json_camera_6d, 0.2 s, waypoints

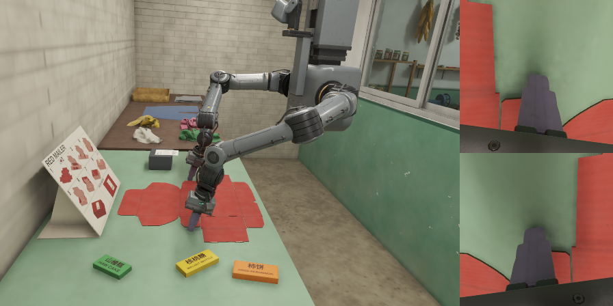R -186 117 1554, -36 89 27, 92 29 27, 0. L -135 257 1154, -36 90 27, -93 -32 -18, 0. Base. Camera 643, 7 -94 -32
{"right": {"position": [-0.186, 0.117, 1.554], "rotation": [-0.165, -0.349, 0.922, 0.919, 0.286, 0.273], "gripper": 0.000}, "left": {"position": [-0.135, 0.257, 1.154], "rotation": [0.077, 0.315, -0.946, -0.931, -0.316, -0.181], "gripper": 0.000}, "base": [0.000, 0.000, 0.000]}

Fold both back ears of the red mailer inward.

{"right": {"position": [-0.183, 0.115, 1.545], "rotation": [-0.114, -0.330, 0.937, 0.902, 0.361, 0.237], "gripper": 0.000}, "left": {"position": [-0.133, 0.249, 1.159], "rotation": [0.136, 0.337, -0.932, -0.899, -0.354, -0.259], "gripper": 0.000}, "base": [0.000, 0.000, 0.000]}
